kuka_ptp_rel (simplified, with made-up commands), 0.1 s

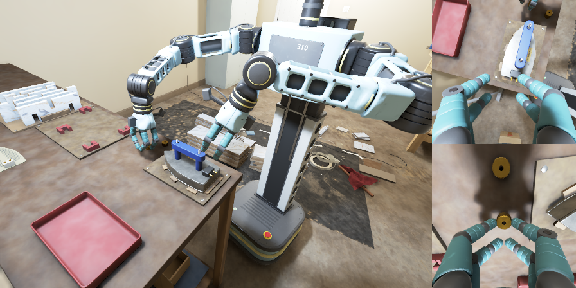R joints 79 39 -91 71 81 -74 -63, 591 -248 36, 12 2 -99, -11 99 0, 21, tips 18 -18 131, 19 19 131, -19 9 128, -19 -10 128. L joints 86 36 -81 97 -95 74 -95, 534 54 173, 22 -32 -92, -90 -42 -7, 44, tips 19 30 131, 19 -30 131, -19 -30 131, -19 30 131. Torso joints 698. Base. Camera 862 370 491, -60 -57 -57, -71 70 5

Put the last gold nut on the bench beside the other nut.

R: PTP_REL {A1 -0.44, A2 -0.25, A3 -0.02, A4 -0.47, A5 -0.17, A6 0.42, A7 -0.16}
R: GRIP(5.8)
R: SET_thumb({thumb_x 0.0, thumb_y 1.1, thumb_z 0.8})
R: SET_index({index_x 0.0, index_y -1.9, index_z 0.0})
R: SET_middle({middle_x 0.0, middle_y -1.3, middle_z 0.2})
R: SET_ring({ring_x 0.0, ring_y 1.4, ring_z 0.1})
L: PTP_REL {A1 0.54, A2 -5.07, A3 -0.65, A4 -4.93, A5 0.85, A6 2.15, A7 -2.26}
L: GRIP(43.6)
